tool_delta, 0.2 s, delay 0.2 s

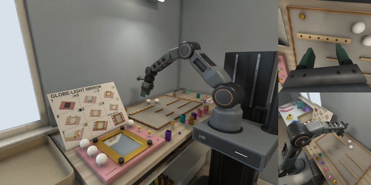R 38 310 1124, -26 96 12, 50 3 86, 62. Base. Camera 450, -1 25 97, 100 3 0

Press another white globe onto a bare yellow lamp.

R513587522490497526500 B500500500
